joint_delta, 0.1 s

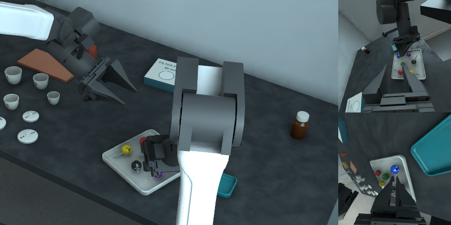R joints 16 22 124 3 64 -105, 472 -141 28, 32 55 -77, -68 -44 -59, 9. L joints 18 52 65 42 32 91, 503 -22 147, -8 -87 -49, -89 28 -35, 38. Camera -386 -380 852, 76 22 -61, 34 -94 8

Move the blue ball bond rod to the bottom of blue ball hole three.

R501500500498500501491 L500500500500500500499
